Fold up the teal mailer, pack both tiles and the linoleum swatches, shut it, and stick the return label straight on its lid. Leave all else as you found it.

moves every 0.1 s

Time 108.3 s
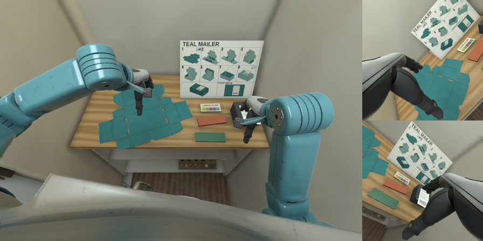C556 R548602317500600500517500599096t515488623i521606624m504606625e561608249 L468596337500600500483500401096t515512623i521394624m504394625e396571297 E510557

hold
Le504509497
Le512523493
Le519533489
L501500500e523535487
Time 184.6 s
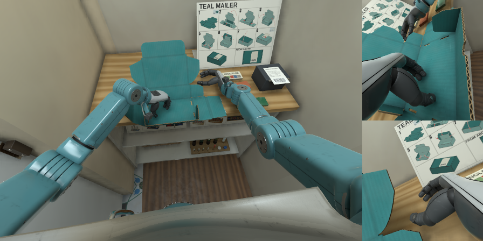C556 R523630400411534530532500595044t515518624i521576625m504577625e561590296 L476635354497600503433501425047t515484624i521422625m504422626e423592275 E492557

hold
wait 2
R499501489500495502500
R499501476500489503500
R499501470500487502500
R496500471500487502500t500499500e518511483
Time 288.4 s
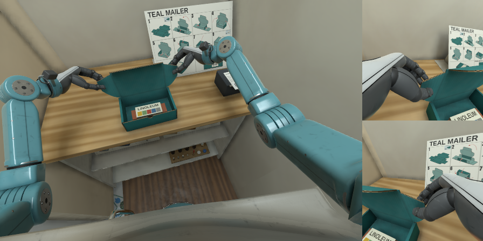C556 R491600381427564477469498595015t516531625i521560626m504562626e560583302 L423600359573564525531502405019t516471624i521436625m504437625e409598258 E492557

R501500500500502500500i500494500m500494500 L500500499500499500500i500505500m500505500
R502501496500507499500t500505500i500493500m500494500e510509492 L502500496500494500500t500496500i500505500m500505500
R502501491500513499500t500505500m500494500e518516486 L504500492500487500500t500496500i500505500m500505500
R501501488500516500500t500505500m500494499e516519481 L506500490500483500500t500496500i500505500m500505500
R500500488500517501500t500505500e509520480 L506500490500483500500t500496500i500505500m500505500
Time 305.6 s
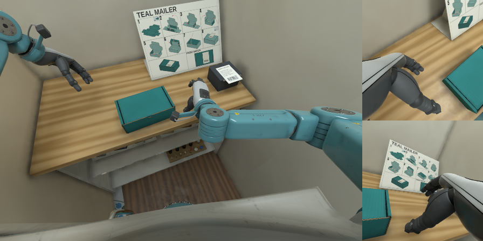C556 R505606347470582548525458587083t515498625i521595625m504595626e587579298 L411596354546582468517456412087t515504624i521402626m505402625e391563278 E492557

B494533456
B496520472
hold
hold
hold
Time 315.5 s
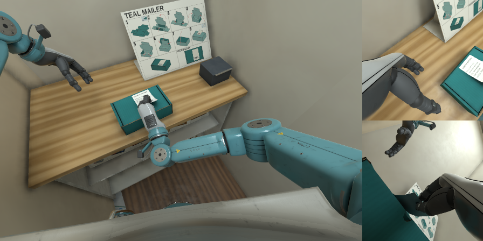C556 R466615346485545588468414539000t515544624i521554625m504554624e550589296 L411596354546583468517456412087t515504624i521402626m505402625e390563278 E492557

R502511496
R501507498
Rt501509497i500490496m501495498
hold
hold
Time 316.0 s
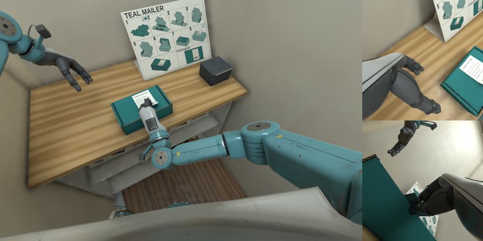C556 R466617345485545588468414539000t515543624i522554625m504554624e550590295 L411596354546583468517456412087t515504624i521402626m505402625e390563278 E492557

R500497502492500498500t500505498i499495498m500498499
R499495504485499496500t500501500i499500500m499500500
R498494505482499495500t500499500i499501500m499501500
R498495506482499495500t500499500i500502500m500502500e506488512
R498496506481499495500t500498500i500503500m500503500e504487513
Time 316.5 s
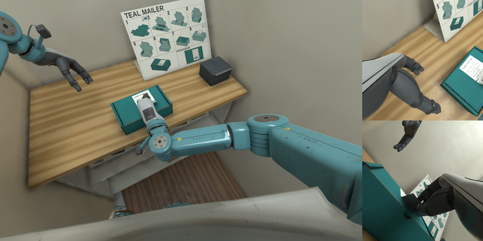C556 R465616346488568572462430560000t515541624i521555625m504555625e553587299 L411596354546583468517456412087t515504624i521402626m505402625e390563278 E492557

R498496506481499495500t500497500i500504500m500503500e502487512
R498497506482499496500t499488500i500508500m500509500e501487510
R498498507482499496500t499480499i500513500m500514500
R498499508481499495500t500473498i500516500m501516500
R497500508481498495500t500473498i500514500m501515501
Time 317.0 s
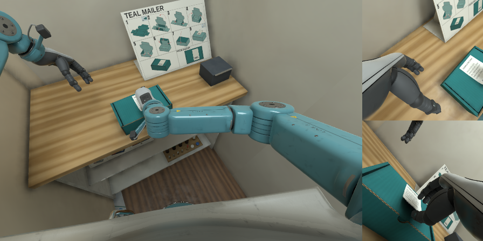C556 R464616349494589545455457578037t516520623i521572625m504572625e553580304 L411596354546583468517456412087t515504624i521402626m505402625e390563278 E492557

R497500507482498495500t499479498m500508501
R497501506482499495500t499486498
R497501506481499495500t499493500
R497502506481499496500t500507502e488484508
R497503506481499496500t500512503
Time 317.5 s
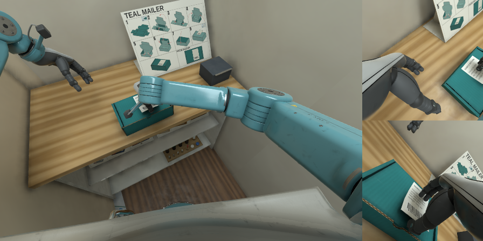C556 R463617351501599513451489586056t515507623i521577625m504577626e548573308 L411596354546583468517456412087t515504624i521402626m505402625e390563278 E492557

R497504506482499495500t500512502
R498504505482498495500
R498505504483498496500t500503500e482484503
R499504502489499498500t500499500e489486504
R500505500495500499500t501504500i500498500m501499500e496493502
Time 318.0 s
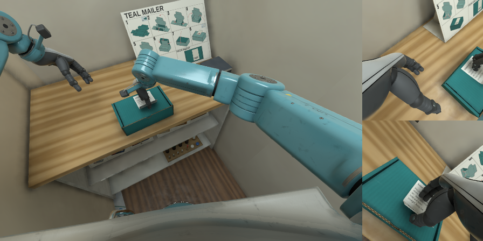C556 R462618353507599488449515585046t515515624i521576625m504576625e539565310 L411596354546583468517456412087t515504624i521402626m505402625e390563278 E492557

Rt501506500i500497500e499499501
Rt500504500i500498500
Ri501500500m500501500
hold
Ri500498500m500497500
R501505497t500498500i500499501m500499501
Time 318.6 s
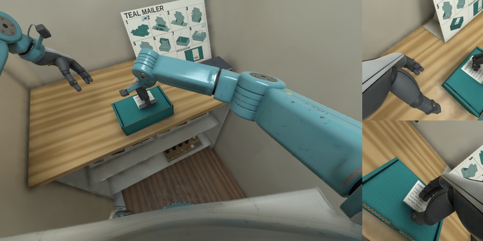C556 R462618353507599487449515585041t515520624i521575625m504575625e539564311 L411595354546583468517456412087t515504624i521402626m505402625e390563278 E492557

R502505496t500490500i500507501m500507501
R503505495t500482500i501516501m500516501
R503505495t500482500i501519500m500519500
R502506496i501519500m500518500
R502506497i501519498m500516499
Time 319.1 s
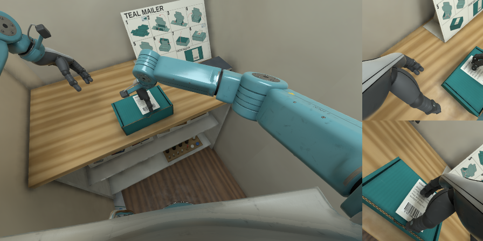C556 R463617351507599487449514585073t515501625i521587626m504590625e540565311 L411595354546583468517456412087t515504624i521402626m505402625e390563278 E492557

R503507497i501516498m500512499
R503507497
R503506497i501508498m500507500
R503506498
R503506497i500497500
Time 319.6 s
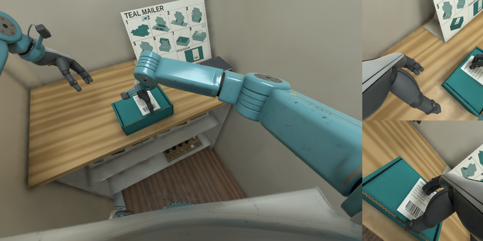C556 R464617350507599488449514585087t515499624i522603624m504598624e542565311 L411595354546583468517456412087t515504624i521402626m505402625e390563278 E492557

R503505497i499493501m500503501
R503505497i499493502
Ri500495501m499500502
R501506501499500499500m499498502
R498506506500500499500i500499500m499496502
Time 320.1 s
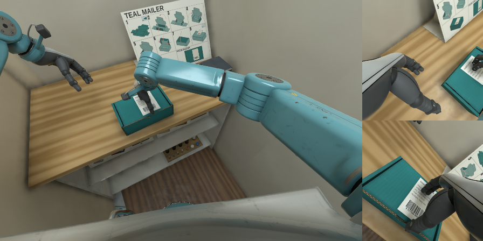C556 R464617350507599489448513585083t515499624i521595625m504598625e543565311 L411595354546583468517456412087t515504624i521402626m505402625e390563278 E492557

R495507510500501500500m500496502
R494507511500501500500
R494506512501500500500
R493506512501500500500m500508501e489495499
R497506506501500501500m500510500e497496501
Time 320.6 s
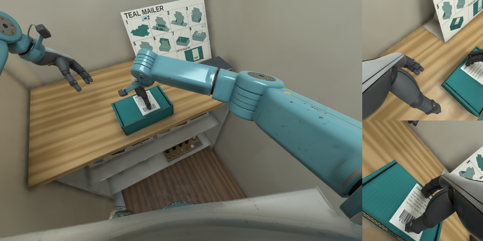C556 R460617355505599491449510585078t515499624i521595625m504588626e538564311 L411595354546583468517456412087t515504624i521402626m505402625e390563278 E492557

R505507493m500511500
R511507483m500512500
R514507479m500509500
R514507478
R514507477m500495501
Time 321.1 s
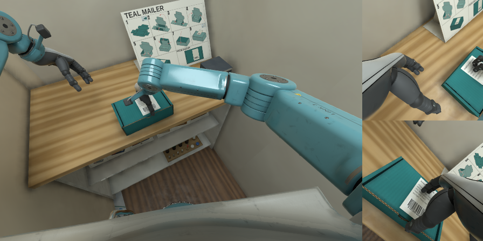C556 R465618347504600493448508585087t515499624i521595625m504606624e546566311 L411596354546583468517456412087t515504624i521402626m505402625e390563278 E492557

R515507477498501498500m500492502
R515506477m500489502
R515507477m500487502
R514507477m500486501e515504499
R513499480499500499500m500489501
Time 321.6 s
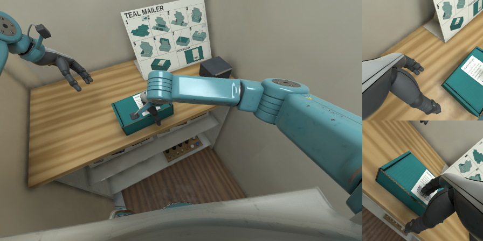C556 R472618336504600493449508585082t515499624i521595625m504596625e555569311 L411596354546583468517456412087t515504624i521402626m505402625e390563278 E492557

R510485484501500501500m500491501
R506479491502500502500m500498500
R502487496m500503499
Rm500505499
R500500500500500500500
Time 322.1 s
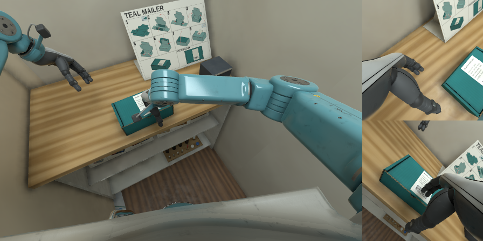C556 R474612333503600495448505585081t515499624i521595625m504594625e559567311 L411595354546583468517456412087t515504624i521402626m505402625e390563278 E492557

Rm500502500
hold
R503499501
R518492505503501501500
R536483509506501503500
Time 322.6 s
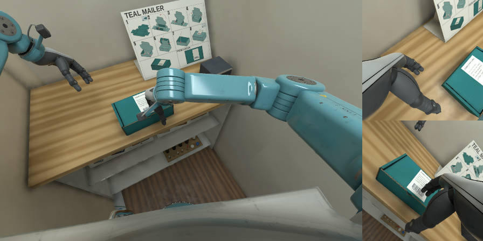C556 R479610334501600498449502586081t515499624i521595625m504595625e562567311 L411596354547582468517456412087t515504624i521402626m505402625e391563278 E492557

R545478511507500505500e551490496
R546477512508500505500e552487493
R545478512508501504500
R542480510507501504500
R527487507
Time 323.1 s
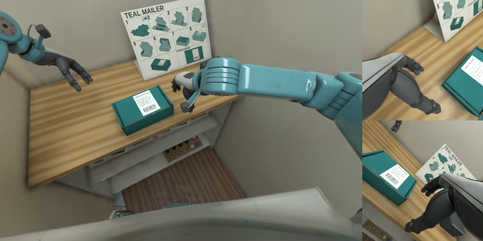C556 R501599340493599512450486586081t515499624i521595625m504595625e588562307 L411596354546583468517456412087t515504624i521402626m505402625e390563278 E492557

hold
hold
R499500500
hold
hold
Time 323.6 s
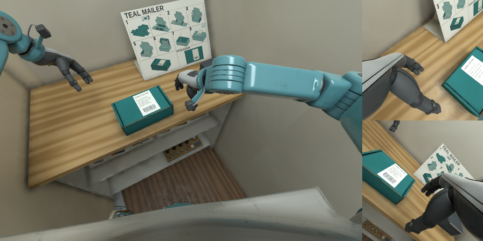C556 R502598341493599512450486586081t515499624i521595625m504595625e591561306 L411596354546583468517456412087t515504624i521402626m505402625e390563278 E492557

hold
hold
hold
hold
hold
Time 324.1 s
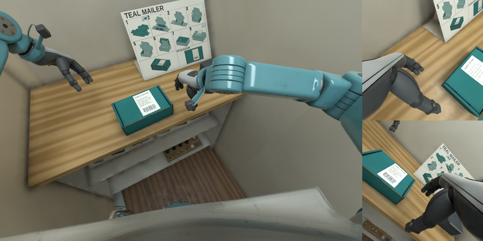C556 R502598341493599512450486586081t515499624i521595625m504595625e591561306 L411596354546583468517456412087t515504624i521402626m505402625e390563278 E492557

hold
hold
hold
hold
hold
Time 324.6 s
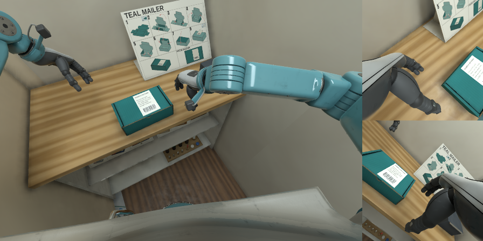C556 R502598341493599512450486586081t515499624i521595625m504595625e591561306 L411596354546583468517456412087t515504624i521402626m505402625e390563278 E492557

done
